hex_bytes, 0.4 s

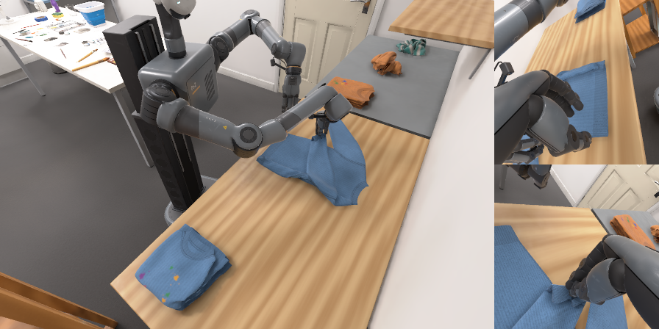R 295 678 820, -1 100 0, 8 0 100, 0, tips 14 42 124, 23 45 123, 6 54 126, -13 48 121. L 153 600 895, 0 100 0, 12 0 99, 34, tips 17 -22 123, 26 -72 124, 6 -72 124, -15 -72 121. Camera 733, -2 73 68, 100 3 0

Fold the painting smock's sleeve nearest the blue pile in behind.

8088B38F280480D7D2FFF800800800800800800800800800800800800800800800800800800A68800800800800800800800800800800800800
